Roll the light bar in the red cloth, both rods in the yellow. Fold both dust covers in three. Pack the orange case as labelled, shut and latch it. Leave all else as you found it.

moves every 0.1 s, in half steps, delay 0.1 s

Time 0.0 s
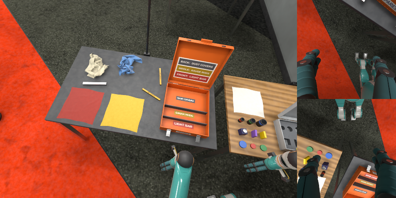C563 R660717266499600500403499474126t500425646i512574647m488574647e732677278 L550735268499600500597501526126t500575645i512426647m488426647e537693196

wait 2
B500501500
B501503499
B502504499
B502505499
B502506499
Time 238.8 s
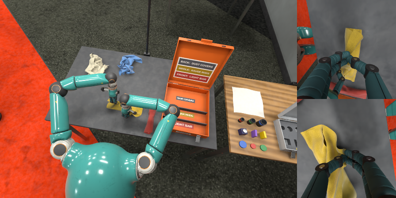C563 R475770357499600497452497412000t500494645i512503646m488504646e549710337 L452754375497598480518520596000t500507645i512500645m488497647e383692361

R528482492496486500500
R526482493496486500500
R524482497497486502500
R524484504495486503500
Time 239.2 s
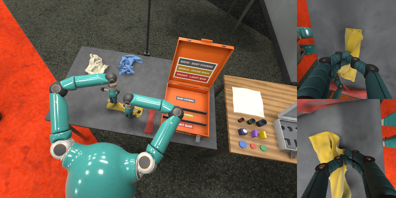C563 R480767355499600495461495408000t500494645i512503646m488504646e552710335 L452754375497598480518520596000t500507645i512500645m488497647e383692361

R521484508494486501500
R521484511494486501500e506488491
R521482511494488501500e506488491
R521482511494488501500
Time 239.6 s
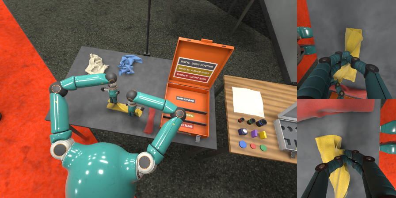C563 R485763357498600490472490404000t500494645i512503646m488504646e556708332 L452754375497598480518520596000t500507645i512500645m488497647e383692362

R519484512494488501500
R518486515494488501500
R516488518494492501500
R514490520494498501500
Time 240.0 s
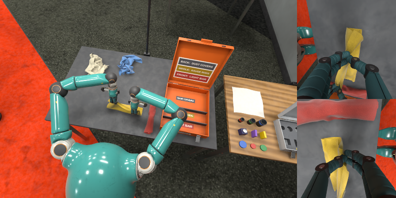C563 R489759359497599487480486403000t500494645i512503646m488504646e556708332 L452754375497598480518520596000t500507645i512500645m488497647e383692361

R511492522493500500500
R510492524493500500500
R510492524493500500500
R509492523496500500500
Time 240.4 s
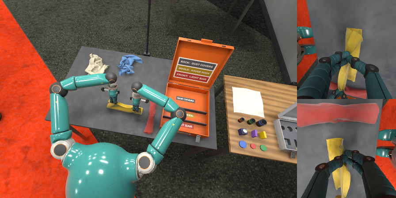C563 R491757365497598481481481404000t500494645i512503646m488504646e554709333 L452754375497598480518520596000t500507645i512500645m488497647e383692361

R507496515497500499500
hold
hold
hold
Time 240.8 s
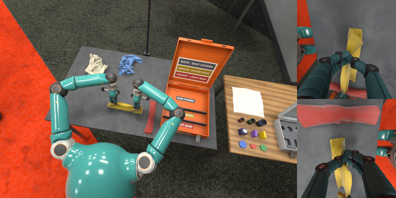C563 R492756367496598479481479404000t500494645i512503646m488504646e553709334 L452753375497598480518520596000t500507645i512500645m488497647e383692361

hold
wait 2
R500502512497500499500 L498504513497500502500
R500502523 L498508524495500503500
R500504531496500500500 L498512532494500501500
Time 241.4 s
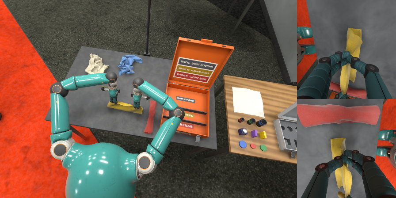C563 R492756369496597478482478404000t500494645i512503646m488504646e553709334 L452754376496598479518521596000t500507645i512500645m488497647e383693362

R500504531 L500512531494500501500
R499506529496500500500 L500512528
R500508528e479498512 L500512528497502502500
R502512527496500500500 L500514528496502500500
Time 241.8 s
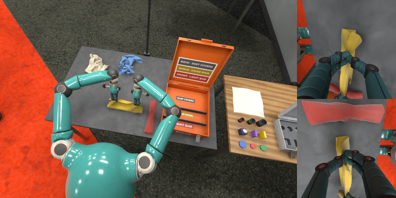C563 R492757376496597475482474405000t500494645i512503646m488504646e547710338 L452756383495597475518526595000t500507645i512500645m488497647e388696364

R502514527496502500500 L502516527496500500500
R503520524496502500500 L503520524494500501500
R503518524496500500500 L504520526
R505520523 L505520523497500502500
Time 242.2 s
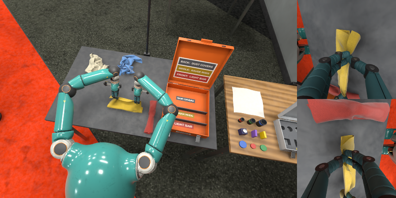C563 R492760380495596472481471406000t500494645i512503646m488504646e544711340 L453760388495596471519529594000t500507645i512500645m488497647e391699365

R505520523496500500500 L503520521497500502500
R504520519496500500500 L502520520496500500500
R503520517496500500500 L501522518496500500500
R503520517497500502500 L502522515496498500500
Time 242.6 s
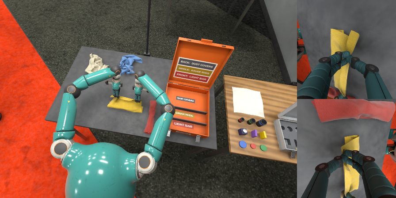C563 R493764385495595468482468407000t500494645i512503646m488504646e540714342 L454764393494595468518532593000t500507645i512500645m488497647e396703366

R502520515497500502500 L502522515496500500500
R502522515496500500500 L502520515497500502500
R503522512 L501522513497500502500
R502524511497500499500 L502524511
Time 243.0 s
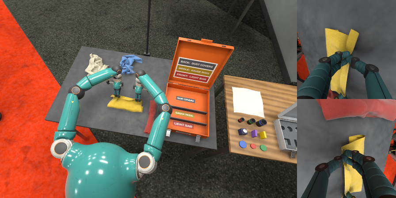C563 R494769388494594465482465408000t500494645i512503646m488504646e537717344 L454768396493593465518536592000t500507645i512500645m488497647e401708367

R502524511497500499500 L502526511497500499500
R502526508 L501526509
R501526506498500501500 L500526507498500501500
R502516503498500501500 L500516504
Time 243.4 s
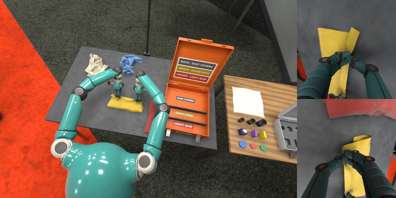C563 R494774390494593464482463409000t500494645i512503646m488504646e534721345 L454774398494593463518537591000t500507645i512500645m488497647e404712368

hold
hold
hold
R501500502t500522487i500483491m500484491 Lt500479488i500512493m500518490
Rt500509494i500496496m500496496 Lt500491494i500500497m500505495
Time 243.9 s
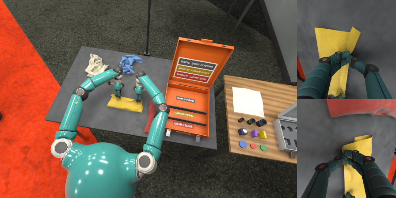C563 R494775390494593463482463409000t500494645i512503646m488504646e533722346 L454775398493593463518538591000t500507645i512500645m488497647e405714368

Rt500492499i500511500m500510500 Lt500507499i500486501m500490499
Rt500486500i500515500m500514500 Lt500513501i500482502m500486500
Rt500484501i500516501m500516501 Lt500515502i500482503m500485501
Rt500491501i500510501m500509501 Lt500509502i500490502m500490501
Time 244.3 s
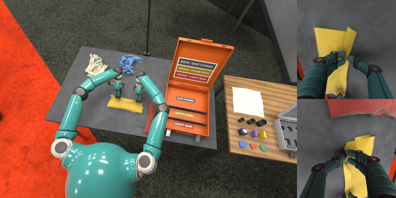C563 R494775390494593463482463409010t500485645i512513646m488513646e533722346 L454775398493593463518538591011t500515644i512487646m488487646e405714368

Ri500504501 Lt500503500i500496500m500496500
Rt500501500
Ri500499500 Lm500501500
Rm500499500
Li500501500
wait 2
R500490504506500499500t500491500i500509500m500509500 L501490506506500499500
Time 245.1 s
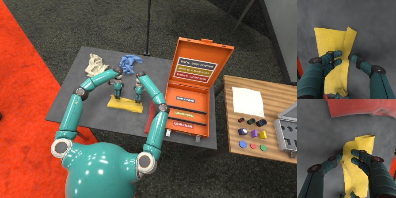C563 R494775390494593463482463409021t500480645i512519647m488518647e533722346 L454775398493593463518538591022t500520645i512482646m488481647e405713368

R501480509513500499500t500483500i500517500m500517500 L501478509512500497500
R498476508517500497500t500481500i500519500m500519500e518476491 L495474508517500497500
R492478502517500497500t500487500e518474491 L489476504517500497500
R481482493515500498500 L475476497514500496500
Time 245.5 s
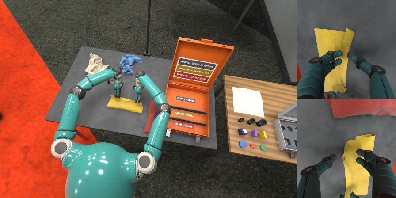C563 R494771392496596474482473405057t500462645i512536647m488536647e537718344 L453771400495596473519527594022t500520645i512482646m488481647e399708367

R472484484515500498500m500503500 L463474489514498496500
R462488476512500497500 L451478481514498496500
R457486472512500497500 L444476478515500498500
R455488469514500496500 L441476475513500499500e423462477
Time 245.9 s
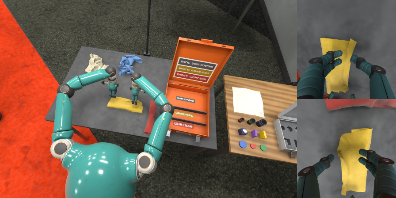C563 R486768387497599484482483403061t500460645i512539647m488538647e539715343 L444766396498599484519516597022t500520645i512482646m488481647e382701365

R455488469515500498500 L441478475513500499500
R456486470513500499500 L441478475512500497500
R456486470512500497500e493480500 L442476477512500497500
R454488470512500497500e487480501 L442476477512500497500
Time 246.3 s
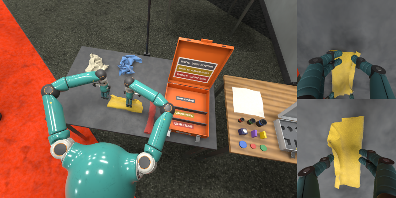C563 R478765382499600493481493402061t500460645i512539647m488538647e540713342 L432762392499600493519507598022t500520645i512482646m488481647e370696360

R457490472512500497500e485480502 L447480478513500499500
R474496481e491490501 L466490486
R490494495503500501500e496494500 L488492496
Re503506501
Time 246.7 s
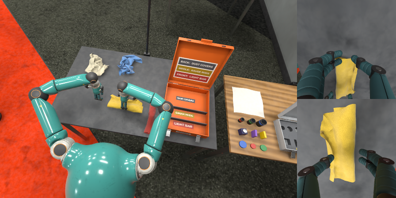C563 R470764377500600500481500402061t500460645i512539647m488539647e537709343 L423758388500600500519500598022t500520645i512482646m488481647e357694353

hold
hold
hold
R497516499 Le500510500
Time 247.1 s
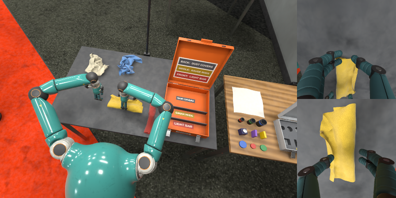C563 R470764377500600500481500402061t500460645i512539647m488539647e537709343 L423758388500600500519500598022t500520645i512482646m488481647e357693354

R495532499t500506500i500496500m500496500
R495540499t500503500i500497500m500497500
R495532499t500508499i500494499m500494499
R497524499t500499500i500499500m500499500
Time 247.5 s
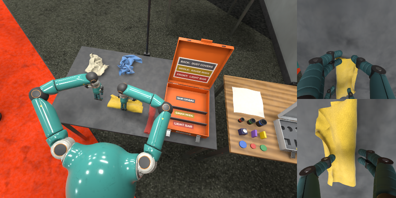C563 R469771377500600500481500402054t500464645i512536647m488535646e537714344 L423758388500600500519500598022t500520645i512482646m488481647e357694353

Rm500501500
hold
Ri500501500
hold
R500506500
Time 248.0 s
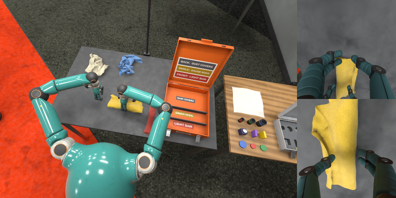C563 R469772377500600500481500402056t500463645i512536647m488536646e537715344 L423758388500600500519500598022t500520645i512482646m488481647e357694353

R502510499
R501512497
R500512500500502500500
R500512500
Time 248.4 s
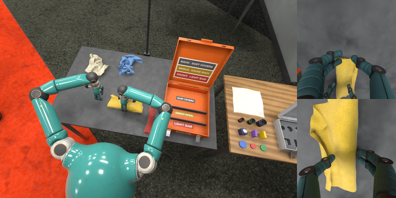C563 R469774377500600500481500402056t500463645i512536647m488536646e537716344 L424758388500600500519500598022t500520645i512482646m488481647e357694353

R500512500
R500512500
R499512498
R499508498
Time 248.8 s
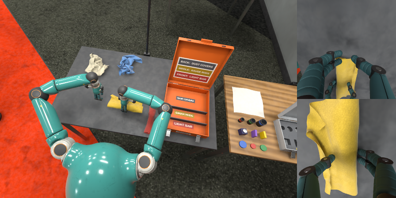C563 R469777377500600500481500402056t500463645i512536647m488536646e537717344 L424758388500600500519500598022t500520645i512482646m488481647e357694353

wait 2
Rt500501500i500499500m500499500
Rt500505500i500495500m500495500
hold
Rt500505500i500495500m500495500
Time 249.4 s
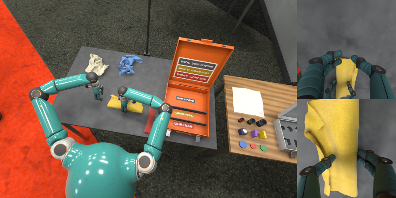C563 R469777377500600500481500402050t500466645i512533647m488533647e537718344 L424758388500600500519500598022t500520645i512482646m488481647e357694353

Rt500505500i500495500m500495500
Rt500505500i500495500m500495500
Rt500505500i500495500m500495500
Rt500505500i500495500m500495500
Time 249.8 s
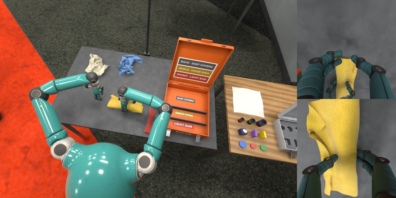C563 R469777376500600500481500402039t500471645i512528647m488528647e537718344 L424758388500600500519500598022t500520645i512482646m488481647e357694353

Rt500505500i500495500m500495500
Rt500505500i500494500m500495500
Rt500505500i500494500m500495500
Rt500505500i500494500m500494500
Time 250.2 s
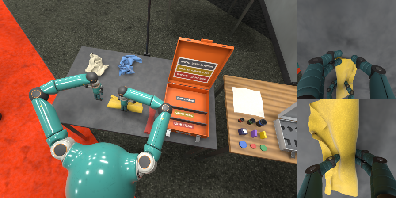C563 R469777376500600500481500402032t500476646i512524647m488525647e537718344 L423758388500600500519500598022t500520645i512482646m488481647e357694353

Rt500506500i500493500
Rt500501499i500492499m500493499
Rt500503499i500496499m500497499
Rt500515495i500487495m500488496
Rt500527490i500480492m500480493
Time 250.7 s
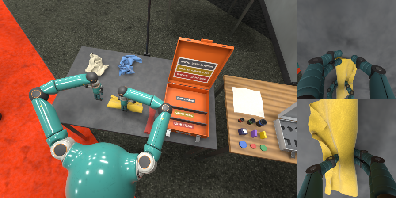C563 R469777376500600500481500402029t500476646i512522648m488523647e537718344 L423758388500600500519500598022t500520645i512482646m488481647e357694353

Rt500533484i500473489m500474490
hold
hold
Rm500474490
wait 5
R500496500
R500490500
R499486503
R498482501
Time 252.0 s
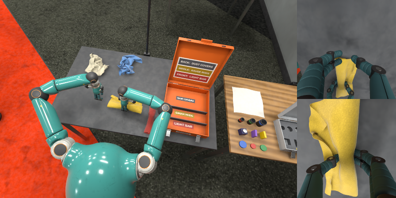C563 R469777376500600500481500402029t500477646i512523647m488523647e537717344 L424758388500600500519500598022t500520645i512482646m488481647e357694353

R498480501
R500480500500498500500
R500474500
R500472500
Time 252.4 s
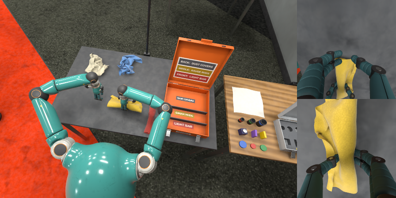C563 R469774377500600500481500402029t500477646i512522647m488523647e537716344 L424758388500600500519500598022t500520645i512482646m488481647e357694353

R501472502e499478498
R501472502
R498470501
R498472501
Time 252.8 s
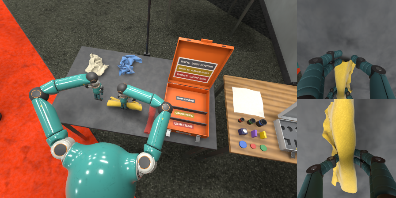C563 R469768377500600500481500402029t500477646i512522647m488523647e536713344 L424758388500600500519500598022t500520645i512482646m488481647e357694353

R500472500
R500474500
R500482500
hold
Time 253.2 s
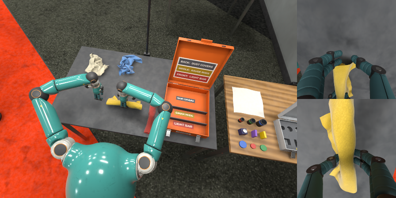C563 R469763377500600500481500402029t500477646i512522647m488523647e536710343 L424758388500600500519500598022t500520645i512482646m488481647e357694353

hold
hold
hold
R504488495502510508500 L494494501
R506478491506520517500 L485490502
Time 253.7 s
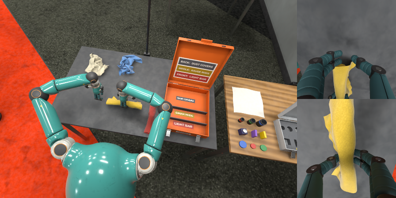C563 R469763377500600500481500402029t500477646i512522647m488523647e536710343 L423758388500600500519500598022t500520645i512482646m488481647e357694353

R508476490506524522500 L484488500
R507480489505526520500 L487490498502500499500
R504486488504530511500 L493494500
R503490489502534503500 L498496497
